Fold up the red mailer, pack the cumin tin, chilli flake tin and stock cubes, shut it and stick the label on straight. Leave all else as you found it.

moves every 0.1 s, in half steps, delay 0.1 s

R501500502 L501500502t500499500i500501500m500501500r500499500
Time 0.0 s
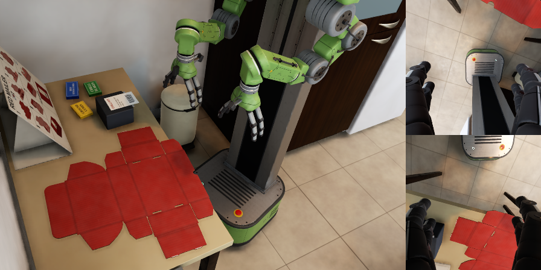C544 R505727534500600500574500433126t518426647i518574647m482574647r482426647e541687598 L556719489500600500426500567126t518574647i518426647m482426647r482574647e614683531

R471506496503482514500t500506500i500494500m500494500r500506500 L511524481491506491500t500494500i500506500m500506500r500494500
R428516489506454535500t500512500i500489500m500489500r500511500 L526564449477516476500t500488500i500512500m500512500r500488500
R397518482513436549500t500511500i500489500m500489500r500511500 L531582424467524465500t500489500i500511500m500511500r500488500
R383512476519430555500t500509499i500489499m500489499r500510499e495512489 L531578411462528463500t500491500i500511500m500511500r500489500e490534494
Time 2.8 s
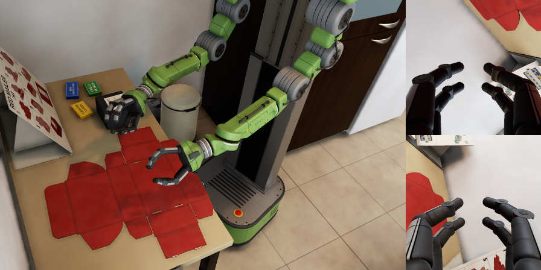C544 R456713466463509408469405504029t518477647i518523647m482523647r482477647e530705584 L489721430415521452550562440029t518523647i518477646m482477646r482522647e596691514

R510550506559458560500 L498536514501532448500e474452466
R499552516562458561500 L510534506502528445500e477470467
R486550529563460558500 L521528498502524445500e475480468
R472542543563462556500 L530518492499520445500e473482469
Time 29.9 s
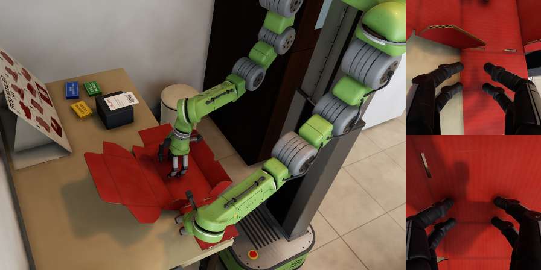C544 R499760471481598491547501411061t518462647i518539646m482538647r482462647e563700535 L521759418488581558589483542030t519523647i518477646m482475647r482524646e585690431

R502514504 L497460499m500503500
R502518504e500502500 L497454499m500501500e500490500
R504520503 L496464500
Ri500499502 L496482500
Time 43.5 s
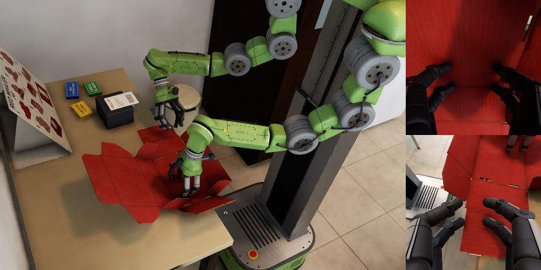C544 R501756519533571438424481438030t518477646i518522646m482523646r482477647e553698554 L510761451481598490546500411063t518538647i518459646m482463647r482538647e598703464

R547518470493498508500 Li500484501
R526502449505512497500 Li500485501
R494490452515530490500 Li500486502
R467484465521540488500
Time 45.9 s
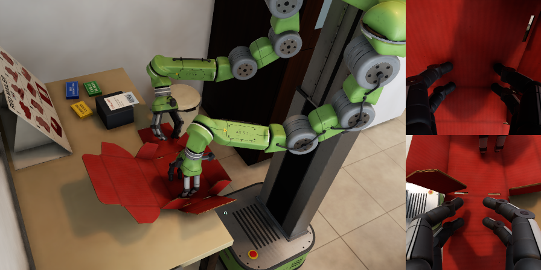C544 R496755503521576439413487453029t519478647i518522646m482523646r482477647e558700551 L510761451481598491546501411061t518538647i518461647m482463647r482538647e598703464

hold
Li500494502
hold
R501500497
Li500494502
Lt500499500
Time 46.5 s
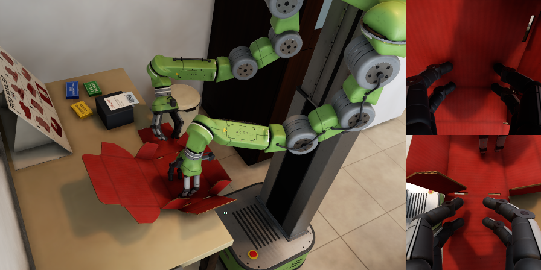C544 R496755503521576439413487453029t519478647i518522646m482523646r482477647e559700551 L510761451481598491546501411062t518538647i518461646m482463647r482538647e598703464

Li500495502
hold
R498486501503486510500t500494500i500506500m500506500r500495500
R492462502510462524500t500489500i500511500m500510500r500490500
R487446497514444533500
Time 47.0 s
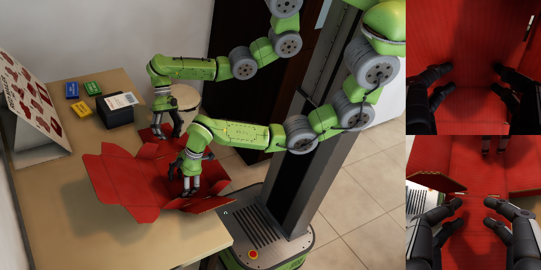C544 R496753503522578442417483447035t519474647i518525646m482525646r482474647e558699551 L510761451481598491546501411061t518538647i518461646m482463647r482538647e598703464

R488444490516436537500 Li500495502
R487446482517436538500r500498500 Li500496502
R487450473518438536500m500501500
R487456464518438536500
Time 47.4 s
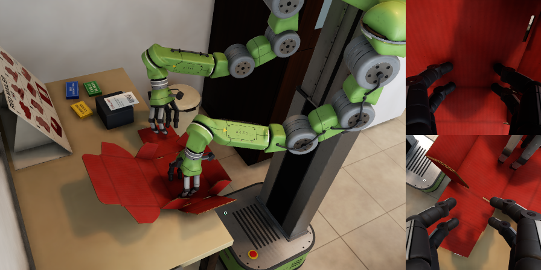C544 R493741501520590462456474414050t519467647i518533646m482532646r482467647e554695547 L510761451481598491546501411061t518538647i518461646m482463647r482538647e598703464

R488460457516438537500
R486466453516438537500
R485474452516438537500
R484490450517438538500 Li500497502
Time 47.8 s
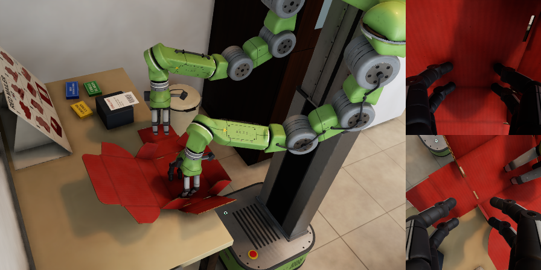C544 R489734492507598481507480402051t519467647i518533646m482533646r482467647e550693539 L510761451481598491546501411061t518538647i518461646m482463647r482538647e598703464

R483504448517436538500
R488508457512452530500
R494504479505476515500
hold
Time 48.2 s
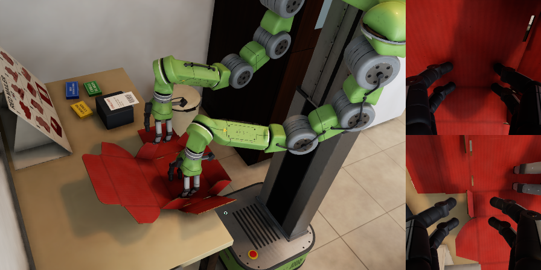C544 R486734483490599491547497412051t519467647i518533646m482533646r482467647e550696532 L510761451481598491546501411061t518538647i518461646m482463647r482538647e598703464

Li500498502
hold
hold
R499528503
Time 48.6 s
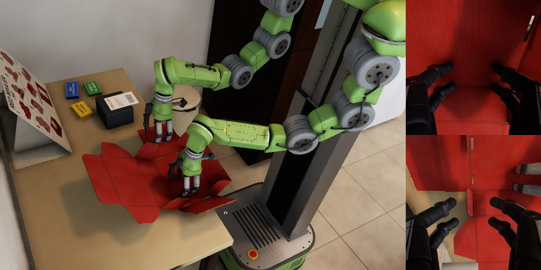C544 R485734483489599491548497412051t519467647i518533646m482533646r482467647e551697532 L510761451481598491546501411060t518538647i518461647m482463647r482538647e598703464

R498554505e506528508 Le504502503
R497566508 Li500498502
R497560508
R500536504
